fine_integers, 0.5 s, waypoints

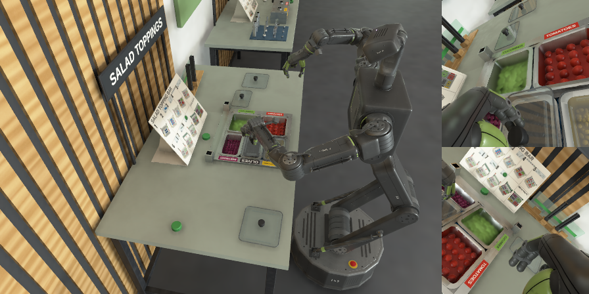R 364 -339 1100, 1 0 -100, 99 15 1, 46, tips 14 16 125, 24 77 125, 7 77 125, -10 40 66, -21 39 59. L 523 -31 896, -7 -5 -100, -47 88 -2, 20, tips 15 -27 124, 23 -62 125, 6 -63 125, -11 -43 56, -22 -42 51. Base. Camera 353 1199 2019, 20 -70 -68, -97 -22 -5
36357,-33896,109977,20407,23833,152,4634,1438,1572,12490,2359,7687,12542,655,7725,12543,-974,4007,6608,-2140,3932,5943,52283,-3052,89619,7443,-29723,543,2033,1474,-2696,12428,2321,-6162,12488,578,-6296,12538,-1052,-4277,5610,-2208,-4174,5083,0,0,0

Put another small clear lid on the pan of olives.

36328,-33887,109993,20408,23831,153,4702,1444,1579,12491,2356,7692,12540,628,7796,12529,-977,4019,6560,-2080,3871,5795,52429,-2870,88116,7469,-29732,541,538,1465,-4320,12006,2225,-5508,12288,555,-5312,12153,-983,-4221,5590,-2152,-4135,5149,-3,2,1
